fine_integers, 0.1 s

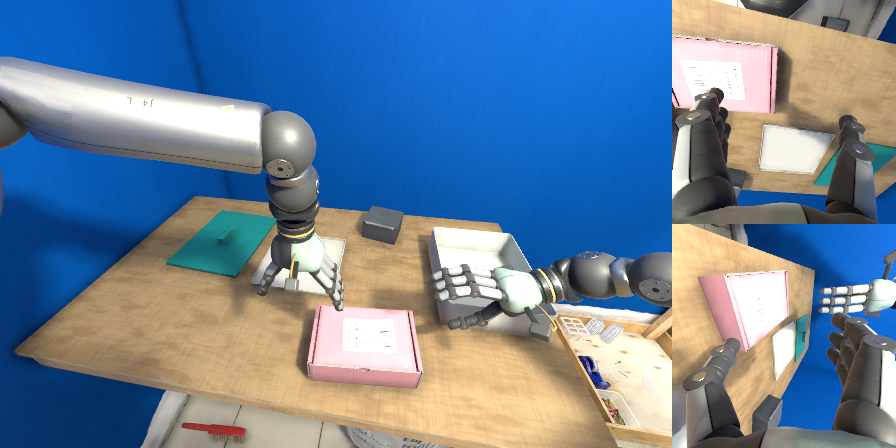R 502 -146 185, -8 90 -43, -6 43 90, 105, tips 0 -62 145, 23 61 147, 0 61 147, -23 61 147. L 474 137 202, 0 3 -100, -10 99 2, 126, tips 0 76 145, 23 -74 147, 0 -74 147, -23 -74 147. Base. Camera 142 13 616, 80 13 -59, 17 -99 0
50158,-14618,18469,1429,-26211,-16485,10531,0,-6235,14528,2303,6061,14696,0,6066,14679,-2303,6077,14699,47443,13747,20212,-1562,31316,394,12610,0,7629,14486,2303,-7430,14679,0,-7370,14675,-2303,-7424,14694,0,0,0

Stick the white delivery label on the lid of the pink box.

done
